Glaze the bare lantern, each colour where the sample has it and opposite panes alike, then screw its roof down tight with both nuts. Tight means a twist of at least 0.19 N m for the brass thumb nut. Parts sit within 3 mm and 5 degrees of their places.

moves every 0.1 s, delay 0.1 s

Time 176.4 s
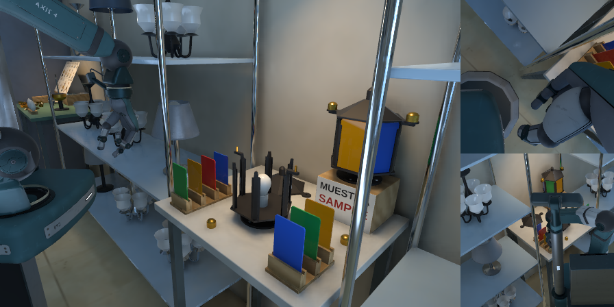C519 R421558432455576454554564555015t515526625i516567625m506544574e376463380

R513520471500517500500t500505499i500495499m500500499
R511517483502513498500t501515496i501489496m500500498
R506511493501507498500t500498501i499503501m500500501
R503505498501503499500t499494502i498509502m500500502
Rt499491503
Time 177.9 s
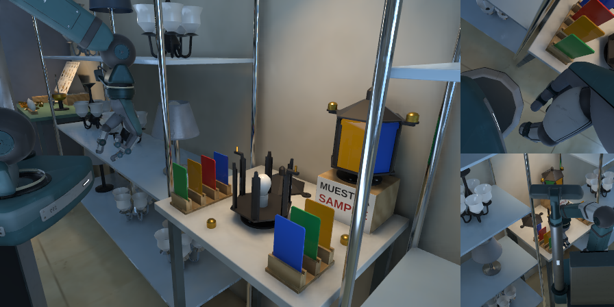C519 R426553421445576466565564540011t515528624i515565625m506544575e372451382

R500480500e500479500
R500480500e501479500
R500481500e501479500
R500480500e500479500
R500479500e500479500
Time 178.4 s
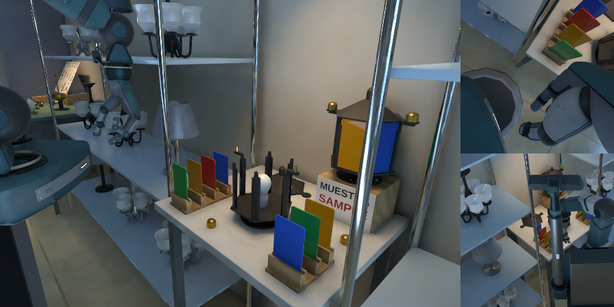C519 R426543421445576466565565540011t515528624i515565625m506544575e372442383

R500481500e501479501
R500487500e504479502
R500494500e503487502
hold
hold
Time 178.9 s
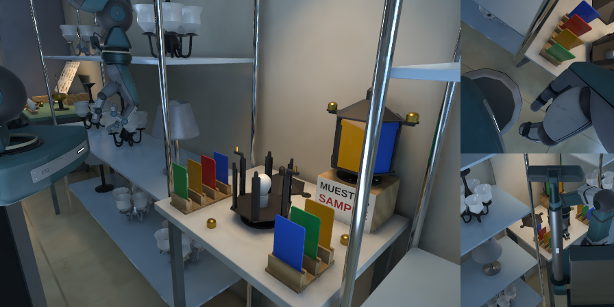C519 R426536421445576466565565540011t515528624i515565625m506544575e373432383

hold
hold
hold
B500500497
B500500490
B500500481
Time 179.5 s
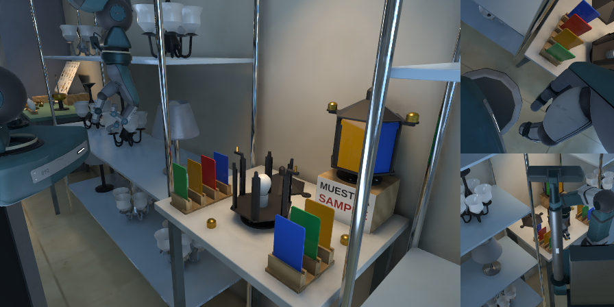C519 R426536421445576466565565540011t515528624i515565625m506544575e373432383

B500500474
B500500467
R500500499 B500500459
B500500452
B500500446
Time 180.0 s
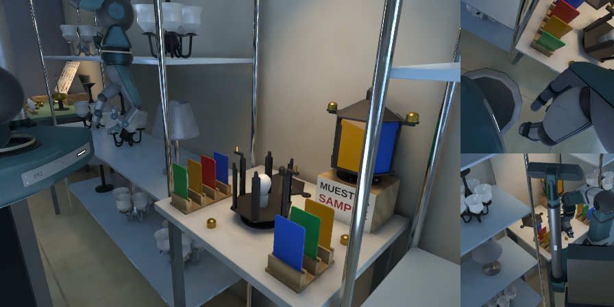C519 R429536414441576473569565532011t515528624i515565625m506544575e372432383

B500500440
B500500435
B500500430
B500500426
B500500422
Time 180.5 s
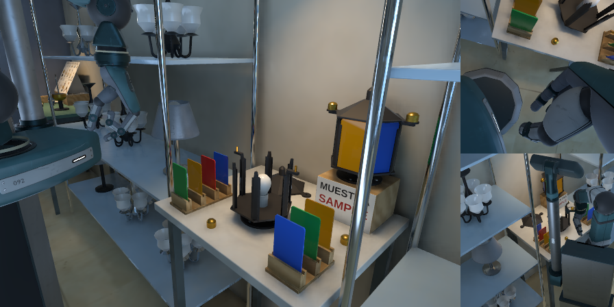C519 R433536399437576487575565515011t515528624i515565625m506544575e370432383

B500500420
B500500417
B500500416
B500500415
B500500415
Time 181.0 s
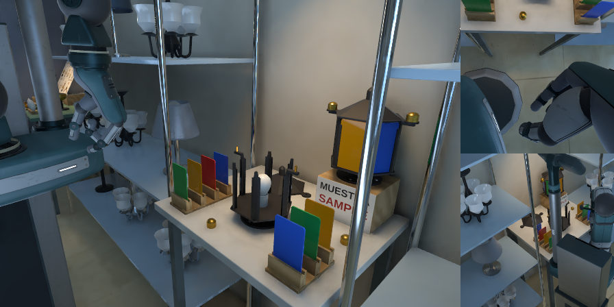C519 R432536381436576507576565492011t515528624i515565625m506544575e368432384

B500500415
B500500417
B500500419
B500500423
B500500426
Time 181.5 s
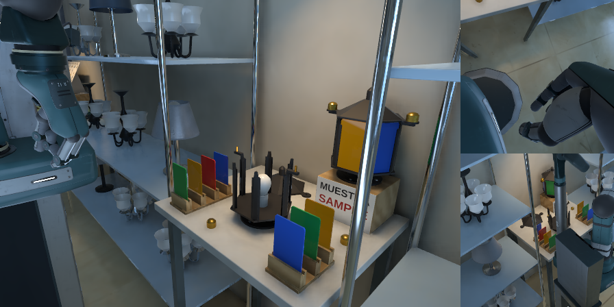C519 R426536363441576526570565469011t515528624i515565625m506544575e365432386

B500500431
B500500436
B500500442
B500500447
B500500454
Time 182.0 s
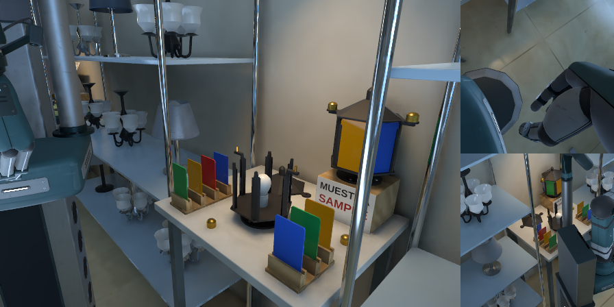C519 R417536351449576540560565453011t515528624i515565625m506544575e364432387

B500500460
B500500468
B500500475
B500500484
B500500491
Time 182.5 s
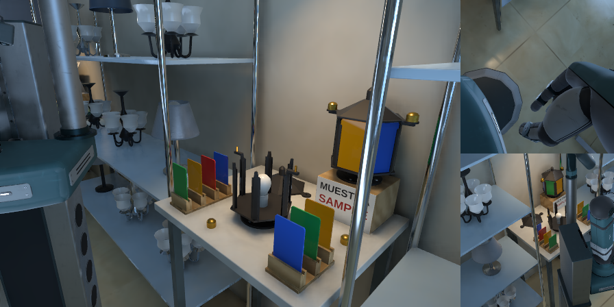C519 R412536345455576546554565446011t515528624i515565625m506544575e363432388

B501500500
B503500509
R501500500 B507500519
B511500529
B515501539
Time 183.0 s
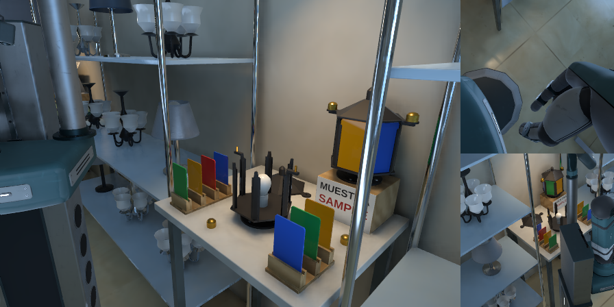C519 R413536345453576545555565447011t515528624i515565625m506544575e364432387

B518501548
B521501554
R500500500 B524501560
B526502568
B528502574
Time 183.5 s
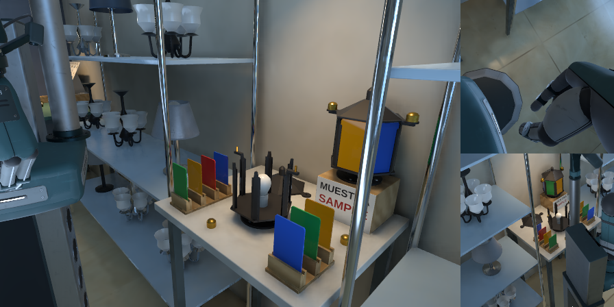C519 R425536343446576535564565459011t515528624i515565625m506544575e368432376

B530502577
B531502579
R501500500 B531502581
B531503582
B531503581
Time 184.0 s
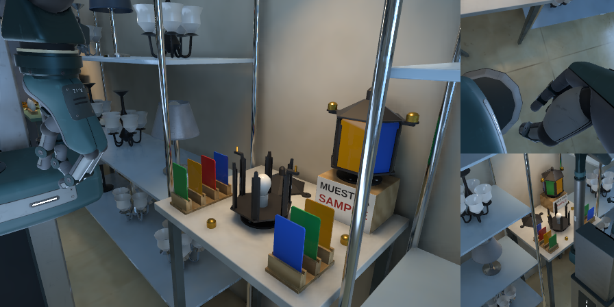C519 R442536346438576517574565480011t515528624i515565625m506544575e377432360

B531502578
B530502573
B528502572
B525502566
B522502559
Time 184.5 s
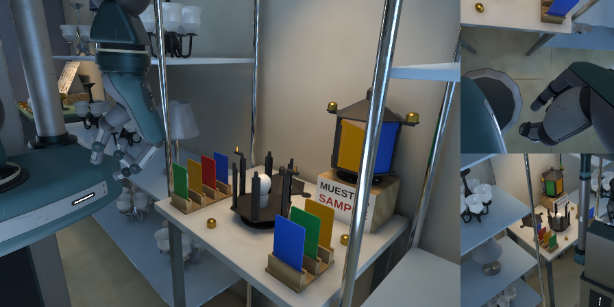C519 R458536352435576499576565501011t515528624i515565625m506544575e392432348

B520501551
B517501543
R500500499 B513501534
B510501525
B506501515
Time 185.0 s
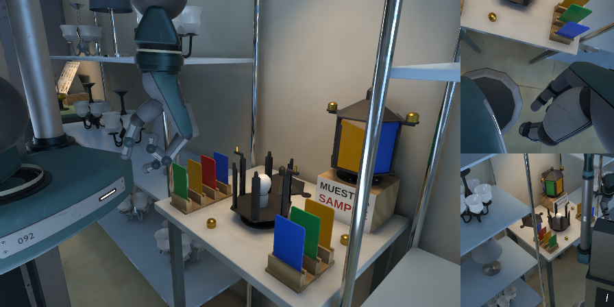C519 R465536358436576488575565514011t515528624i515565625m506544575e402432343

R500500499
hold
hold
hold
R502500500500500499500 B500500500
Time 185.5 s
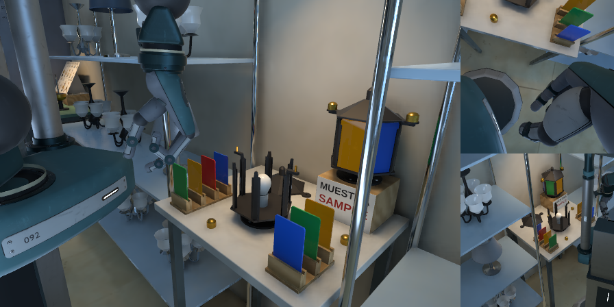C519 R466536358437576487575565515011t515528624i515565625m506544575e403432342

R510501502501500495500
R520502504502500490500
R532501507503500484500
R541499509504500479500
R549497510505500476500
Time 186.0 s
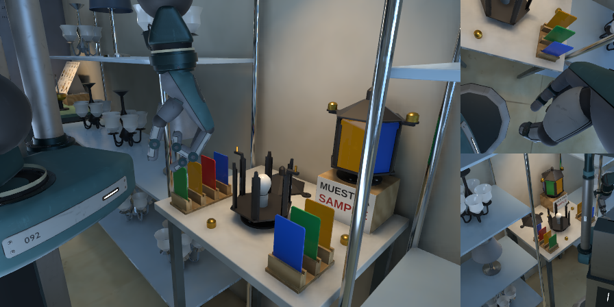C519 R477537361451587490585550517011t515528624i515565625m506544575e404432342

R555496511505500476500
R558502512504500481500
R558511512503500488500
R558518512501500493500
R556521512501500496500
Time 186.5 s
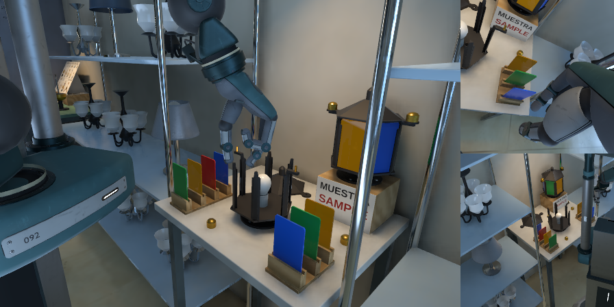C519 R511540367480598496596520519011t515528624i515565625m506544575e424431346

R550521510
R543519509
R532515506
R522510504
R511505502
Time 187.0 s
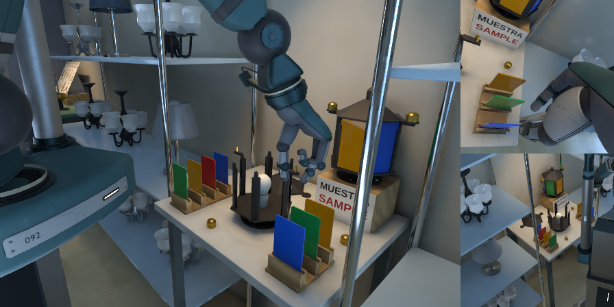C519 R530549371482598496596519519011t515528624i515565625m506544575e445435350

hold
R500500500500500499500
hold
R500501500
R498510499
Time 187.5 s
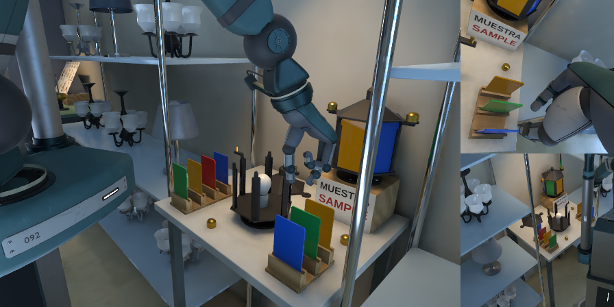C519 R532550372483598497596518519011t515528624i515565625m506544575e448436351

R494521498
R492531497
R491536497
R493534498500500499500
R495530499
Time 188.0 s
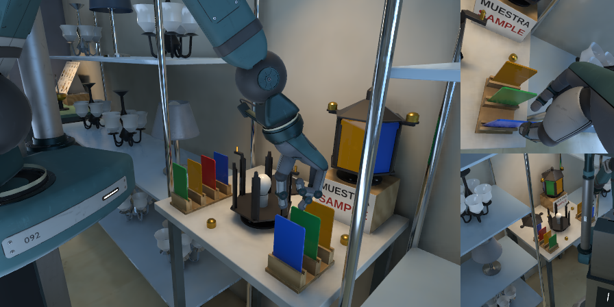C519 R529564371483598496596518519011t515528624i515565625m506544575e454439352

R498525499
R499521500t500506500i500495500
R500512500
Rt500506500i501494500
Rt500505500i501494500
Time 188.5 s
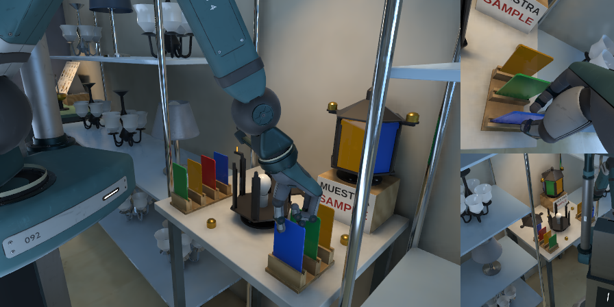C519 R528574371483599496597517519004t515533625i515561626m506544575e463443354

Rt500505500i501494500
Rt500505500i501494500
Rt500505500i501494500
Rt500502499i500497499
Rt500504498i500495498m500500497
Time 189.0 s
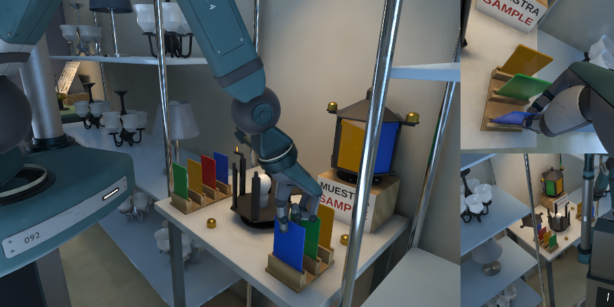C519 R528574371483599497597517519000t515538625i517555627m506544575e463443354

Rt501505498i500497498
Rt501505498i500499499m500500497
Ri500500499m500500497
hold
R500498500t502508498i501499499m500500498
R500490500t502512497i501496498m500500497
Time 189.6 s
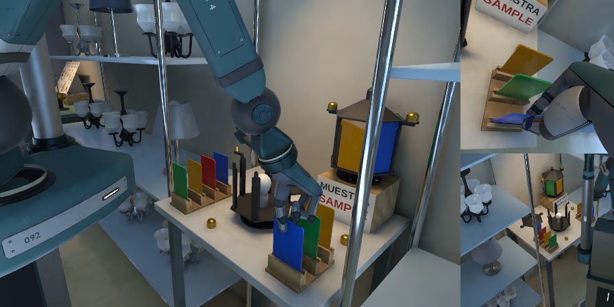C519 R528574371483599497597517519000t515536625i517551626m506544570e463443354

R500480500t502512496i501495497m500500497
R500470500t502515496i501492497m500500497
R500465503499498500500t502514496m500500497
R499464514496490502500
R498465528493481504500
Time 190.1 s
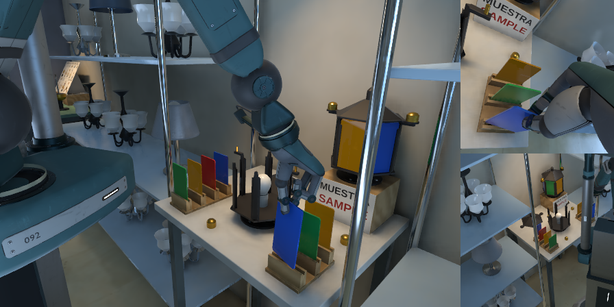C519 R528562371484599496596517521000t516538625i517551625m506544565e454438352

R497471539491473506500m500501498
R496478546489469507500
R495481550489467507500
R494482551490466507500
R493482551490466507500
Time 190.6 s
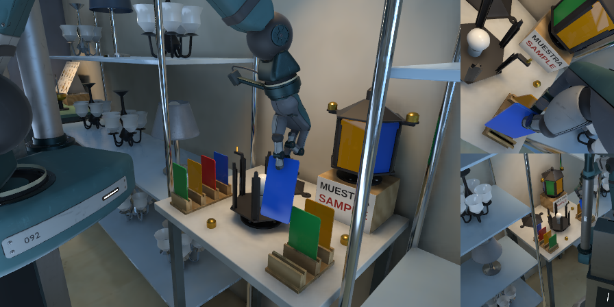C519 R527548390482594471574532559000t516538625i517551625m506545563e450438358

R492482551490466507500
R492483551491466507500
R492483550491467506500
R492485545492470506500
R493489538494474505500
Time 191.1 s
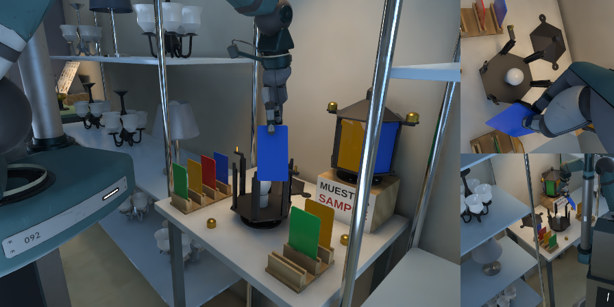C519 R524538415497585448523551583000t516538625i517551625m506545563e455443370

R495496527496482504500
R497502516497489503500
R499503507
R500501502500498500500
hold
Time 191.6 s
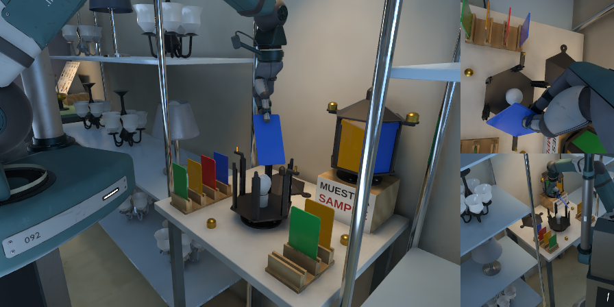C519 R522535427508581443495558581000t516538625i517551625m506545563e459449379

hold
R500502498501502499500
R500504497502504498500
R501504496502505498500
R501505497502504498500
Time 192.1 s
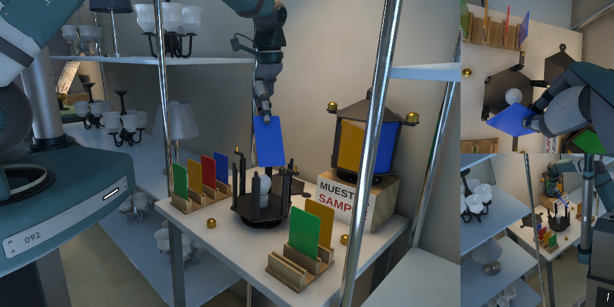C519 R522536427509582444497557582000t516538625i517551625m506545563e458448378

R501510498
R500513499
R500509500
R500503500
hold
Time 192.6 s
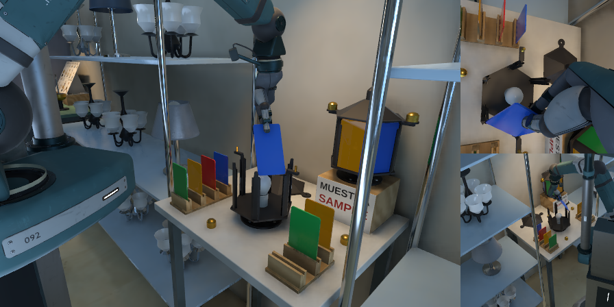C519 R522541426508583445501555583000t516538625i517551625m506545563e458448378

hold
R500504500
R499509500
R499507500
hold
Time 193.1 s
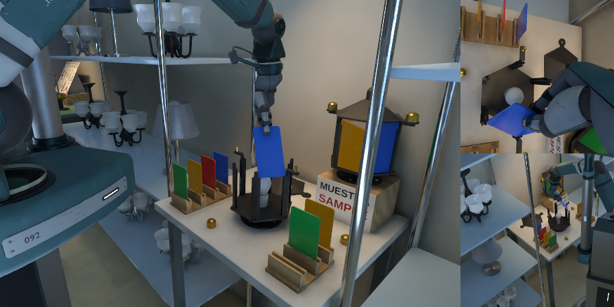C519 R522543426508583445501555583000t516538625i517551625m506545563e459448379

hold
R502497490i501494498
R503495481t501511497i501495499
R504497475i500496499m500500501
R505502474500500500500t500510498
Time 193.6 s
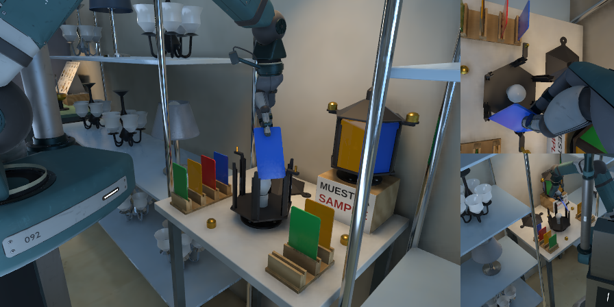C519 R523542423508583445501555583000t516538625i517551626m506545563e458447377

R505512477t500509497m500500502
R504522481t501510497i501496499m500500502
R503532488t502510497i501494498m500499502
R501539494500500500500t502510497m500499502
R501539498
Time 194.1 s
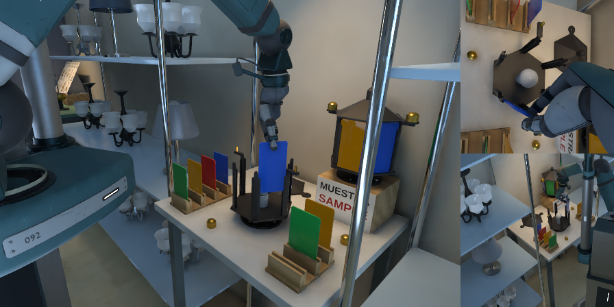C519 R524550413509583444502556583000t514536625i516555627m506544565e460447374

R501533499m500500501
R500524499m500500501
R500517499
R500509499
hold
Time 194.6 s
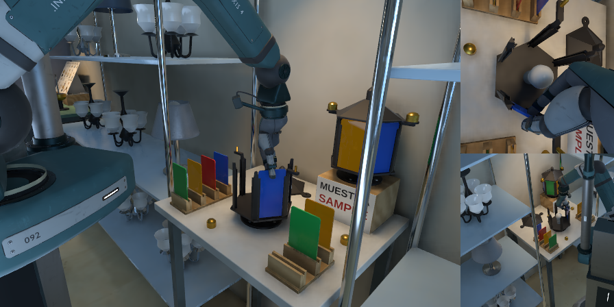C519 R525566413509583444502556583000t514536625i516555626m506544567e466453378

hold
R500500499t502508498i501496499
R500499499t500503500i500499500
R500498500t500499500i500501500
R500496500t500497500i499503500
R500488499t500495499i499505499
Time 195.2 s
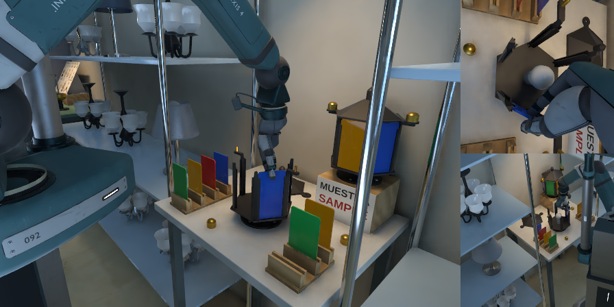C519 R524566413509583444502556583002t514533626i516555626m506544567e465452378

R499479500500501500500t501491498i498517499m500500503
R489473505502503498500t501495499m500500505
R476473511504507497500t501499499i500507499m500500505
R462482518506510497500i500499500
R453492523508513496500i500496500m500500502
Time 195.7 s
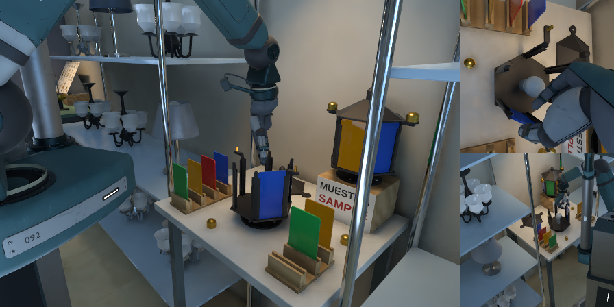C519 R517555416508585447509552585015t515526624i515568625m506544572e458446375

R448497525510514497500t500501500
R446498525511513498500
R446499525512513499500
R446499526513512500500
R445499527513511501500
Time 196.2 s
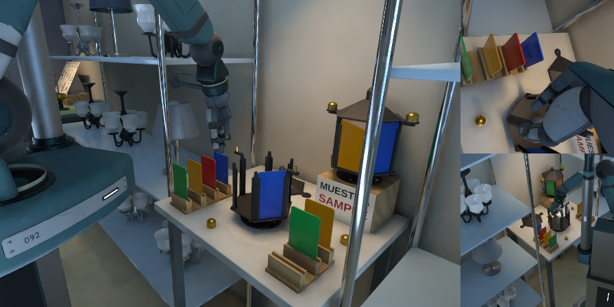C519 R490553430501593464533534588012t515528624i515565625m507544574e442438371

R446501526513511503500
R453511522512509504500
R463521518509507503500
R477524512506504502500
R489521506
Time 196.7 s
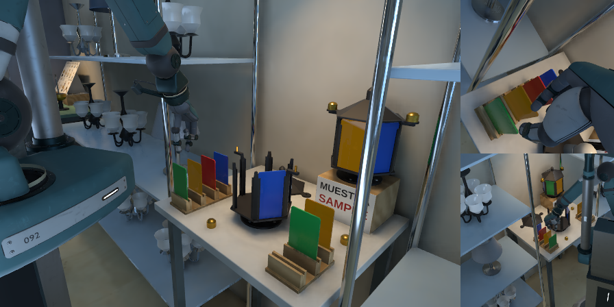C519 R467559441493598483545518587012t515528624i515565625m507544574e433436371

R495513502
R498505501500500500500
hold
hold
R498510499
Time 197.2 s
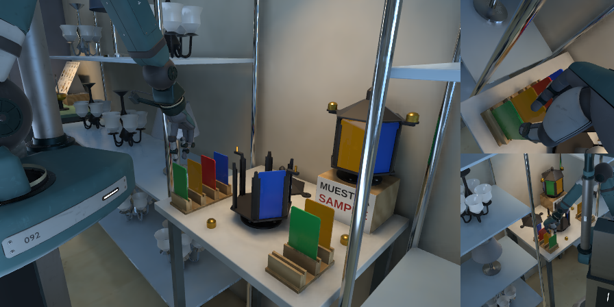C519 R466564442492598485546517587012t515528624i515565625m507544574e435438375

R497520498
R498524498
R499522499t500504500i500495500
R500514499
Rt500504500i501495500
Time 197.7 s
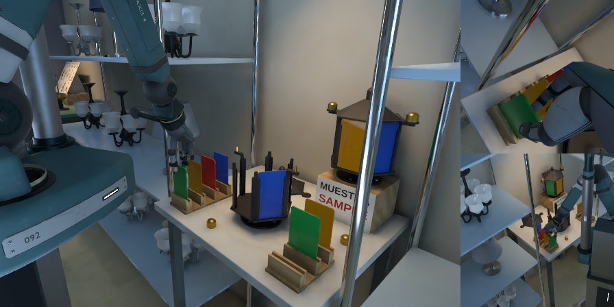C519 R465574442492598484546518587009t515530624i515563626m507544574e438441381

Rt500504500i501495500
Rt500504500i501495500
R499499500500500500500t500504500i500495500
Rt500504500i500495500
R500500500t500504500i501495500
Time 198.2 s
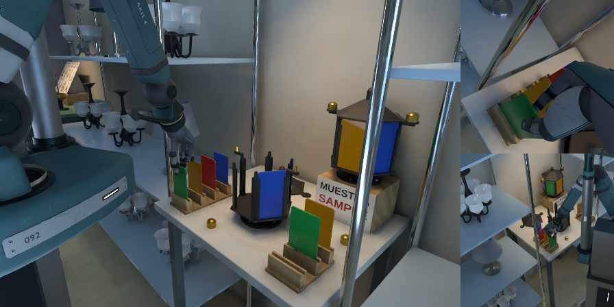C519 R465574442492598485546517587000t515536624i516556626m506544574e438442382

Rt500504500i501495499
Rt500503499
Rt500504498i500496498m500500498
Rm500500497
Rm500500497
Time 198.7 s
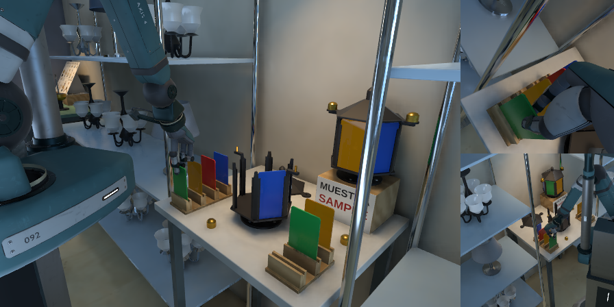C519 R465574442492598485546517587000t515537624i516553626m506544573e438442382

Rt500503499m500500497
hold
R500498500t500505499i501495498m500500498
R500490500t500508498i501491497m500500497
R500479500m500500497
R500471499500501500500t500508497m500500497
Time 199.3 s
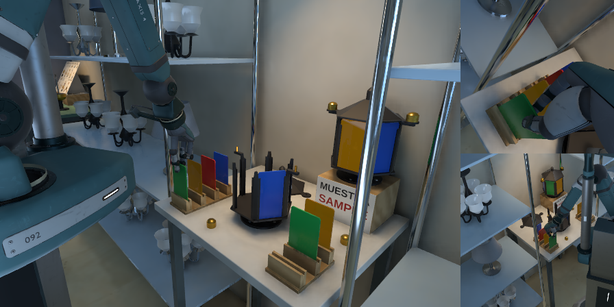C519 R465571442492598485546517587000t516538624i516553625m507544567e438441381

R504467498499504502500m500500497
R518469496498513506500
R532473494496523510500t502507498i501492497m500501498
R542477491495529512500
R546480489495532512500
